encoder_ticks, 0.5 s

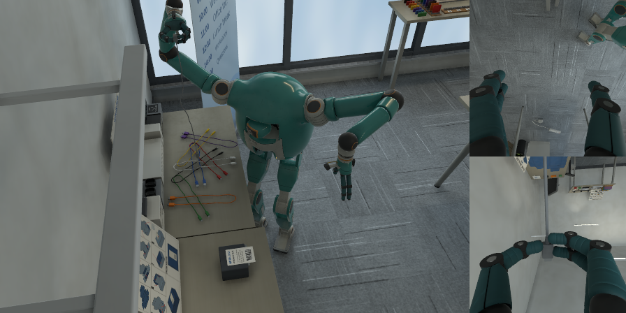R joints 76 119 24 95 125 -80 -72, 295 -305 1507, 85 48 -21, -49 87 -1, 9, tips 0 -15 130, 12 8 130, -12 14 131. L joints 83 122 -60 126 -68 82 -122, 332 422 995, 1 1 -100, -86 -51 -1, 126, tips 0 75 145, 12 -74 147, -12 -74 147. Torso joints 431. Base. Camera 1586 554 2312, -65 -32 -69, -40 92 -5
2912,3402,2317,3128,3474,1141,1226,9,0,-15,130,12,8,130,-12,14,131,2991,3434,1368,3481,1270,2981,666,126,0,75,145,12,-74,147,-12,-74,147,431,0,0,2048

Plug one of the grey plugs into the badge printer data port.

2878,3347,2331,3391,3481,1345,1371,0,0,-7,125,12,2,127,-12,5,127,2991,3434,1368,3481,1271,2981,665,126,0,75,145,12,-74,147,-12,-74,147,431,0,0,2048
